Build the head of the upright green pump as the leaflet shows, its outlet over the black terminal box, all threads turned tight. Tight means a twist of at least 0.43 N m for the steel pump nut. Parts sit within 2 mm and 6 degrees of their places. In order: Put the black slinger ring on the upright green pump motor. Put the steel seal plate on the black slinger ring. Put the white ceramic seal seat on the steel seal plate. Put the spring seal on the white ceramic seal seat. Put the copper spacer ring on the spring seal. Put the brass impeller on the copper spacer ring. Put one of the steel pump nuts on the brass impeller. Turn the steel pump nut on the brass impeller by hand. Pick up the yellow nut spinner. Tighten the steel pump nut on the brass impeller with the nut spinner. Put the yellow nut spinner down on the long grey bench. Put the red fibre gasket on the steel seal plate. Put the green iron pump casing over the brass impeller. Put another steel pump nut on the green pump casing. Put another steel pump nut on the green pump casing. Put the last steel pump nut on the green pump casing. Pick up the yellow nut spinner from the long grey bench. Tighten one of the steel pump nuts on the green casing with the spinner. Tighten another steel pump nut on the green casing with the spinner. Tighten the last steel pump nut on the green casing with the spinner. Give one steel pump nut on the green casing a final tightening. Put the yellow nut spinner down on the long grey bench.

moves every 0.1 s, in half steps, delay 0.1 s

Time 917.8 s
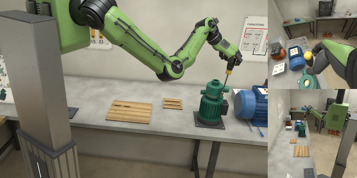C527 R613599513532583545573508432056t515511624i523582625m507582625r490540566e533588459

R507498505476478512500
R506498502477476510500
R506498502477474509500
R507498503478472507500
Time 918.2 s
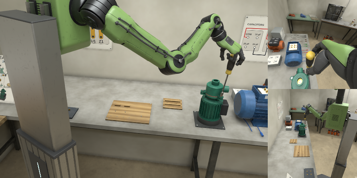C527 R615599514518593533583504444056t515511624i523582625m507582625r490540566e536585465

R509498505479472505500
R509500505481474504500
R505500504489482502500
hold
